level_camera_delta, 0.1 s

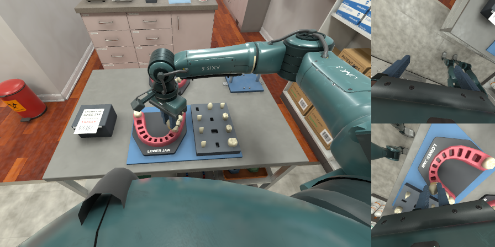R -53 430 344, 0 100 0, -78 0 63, 20. L -530 255 92, 0 100 0, 94 0 34, 110. Base. Head -20 52. Camera 1408, 0 79 62, 100 0 0

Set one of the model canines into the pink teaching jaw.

R500506500500500500481 L500500500 B500500500
